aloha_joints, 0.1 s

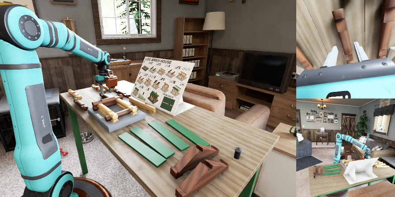R joints -39 0 111 0 68 127, 508 365 51, 0 0 -100, 100 4 0, 47. Camera 77 -614 405, 59 72 -37, 77 -64 -2
[-0.685, 0.003, 1.940, 0.000, 1.194, 2.218, 0.43]

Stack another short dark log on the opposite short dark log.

[-0.684, 0.006, 1.952, 0.000, 1.179, 2.217, 0.43]
